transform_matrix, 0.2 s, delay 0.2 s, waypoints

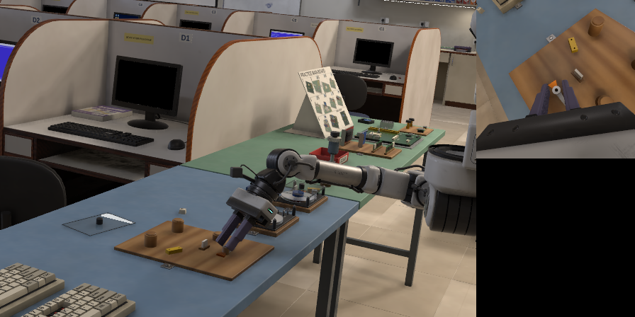R 704 -29 36, 36 55 -76, 83 -55 0, 26. Camera 241 1366 578, 30 -93 -23, -94 -33 8
matrix: 0.421 0.832 0.361 0.704 0.627 -0.555 0.547 -0.029 0.656 -0.004 -0.755 0.036; gripper: 0.026

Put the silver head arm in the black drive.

matrix: 0.422 0.831 0.362 0.704 0.627 -0.556 0.546 -0.029 0.655 -0.003 -0.756 0.034; gripper: 0.011
